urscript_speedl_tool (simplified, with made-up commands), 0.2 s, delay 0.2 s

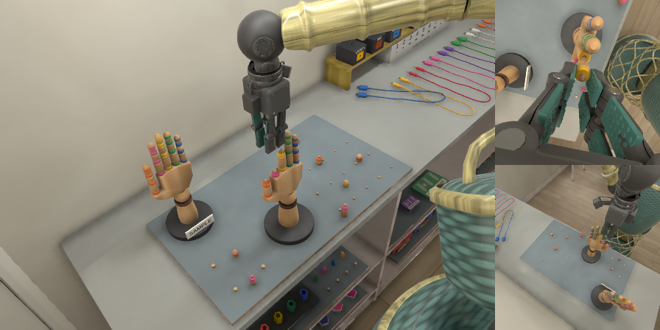R -9 550 652, 0 100 0, 64 0 -76, 16. Camera 892, -7 69 72, 99 11 0

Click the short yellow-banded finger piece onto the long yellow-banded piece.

speedl(in_tool([0.000, 0.000, 0.000, 0.00, 0.00, 0.00]), a=5)
rq_move(255)
